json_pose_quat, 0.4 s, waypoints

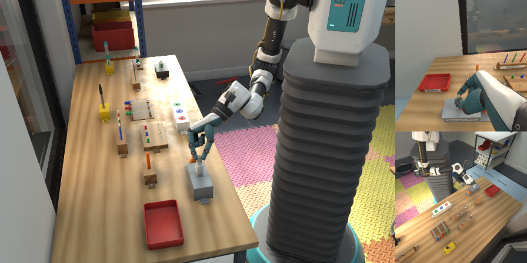R 410 -363 123, 63 20 -75, 30 -95 0, 0, tips 15 35 124, 16 56 125, 7 44 65, -10 41 58, -22 41 52. Base. Camera 1201 -44 804, -76 -31 -57, -37 93 -1
{"arm": {"position": [0.410, -0.363, 0.123], "rotation": [0.053, -0.925, -0.143, -0.347], "gripper": 0.000, "thumb": [0.015, 0.035, 0.124], "index": [0.016, 0.056, 0.125], "middle": [0.007, 0.044, 0.065], "ring": [-0.010, 0.041, 0.058], "little": [-0.022, 0.041, 0.052]}, "base": [0.000, 0.000, 0.000]}

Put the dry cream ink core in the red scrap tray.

{"arm": {"position": [0.424, -0.364, 0.218], "rotation": [0.052, -0.927, -0.157, -0.337], "thumb": [0.016, 0.043, 0.122], "index": [0.017, 0.049, 0.123], "middle": [0.007, 0.044, 0.064], "ring": [-0.011, 0.042, 0.057], "little": [-0.021, 0.041, 0.052]}}
